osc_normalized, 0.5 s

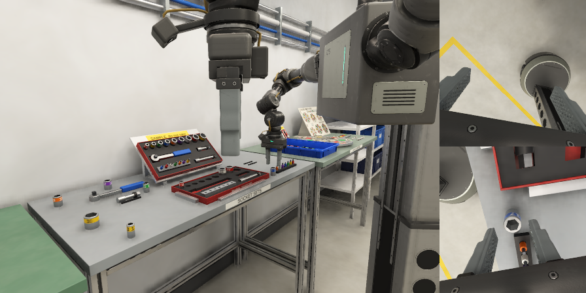R 255 -421 944, 0 0 -100, 84 -55 0, 44. L 411 469 1202, 0 0 -100, 0 -100 0, 110. Base. Camera 395 821 1255, 9 -98 -18, -100 -9 -2

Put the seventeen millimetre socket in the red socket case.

[0.004, 0.005, -0.208, 0.000, 0.000, 0.000, 0.20, 0.000, 0.000, 0.000, 0.000, 0.000, 0.000, -1.00, 0.000, 0.000, 0.000]
